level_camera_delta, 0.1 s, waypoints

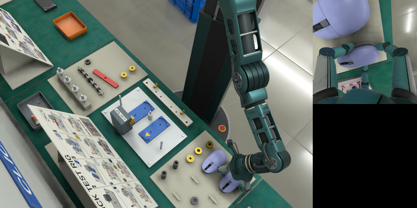R 328 1031 296, 5 100 4, 99 -4 -14, 64, tips 0 -40 152, 34 19 152, -36 21 152. Base. Camera 1051, 3 86 50, 100 -3 0

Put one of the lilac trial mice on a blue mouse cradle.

R500495500500499500486t500516496i483490494m520488493 B500500500
